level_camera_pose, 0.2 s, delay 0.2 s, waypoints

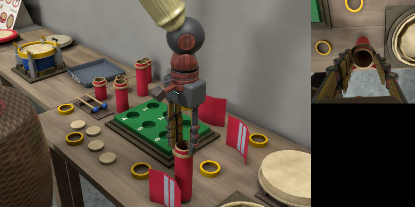R 58 537 743, 0 100 0, 67 0 -74, 46. Base. Camera 732, -1 50 87, 100 2 0
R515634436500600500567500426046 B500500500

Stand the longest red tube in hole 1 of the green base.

R513627444500600500567500426041
